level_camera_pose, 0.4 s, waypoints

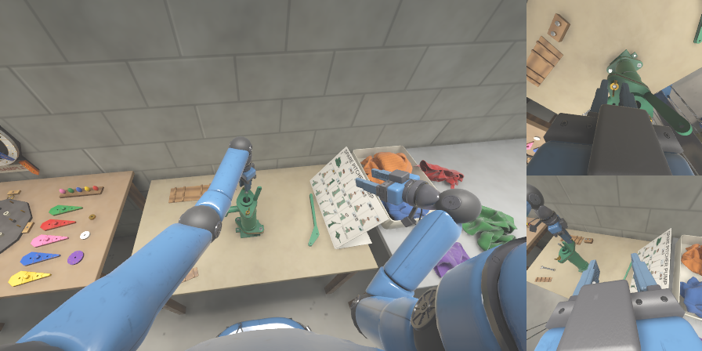R 322 515 408, -45 50 74, 85 0 52, 60. L -77 733 541, 0 100 0, 71 0 -70, 24. Base. Camera 1024, 0 78 63, 100 0 0
R581629352455550574585500552060 L481683385500600500571500430024 B500500500

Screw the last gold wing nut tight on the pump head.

R581629352455550574585500552059 L479678384500600499577499436024
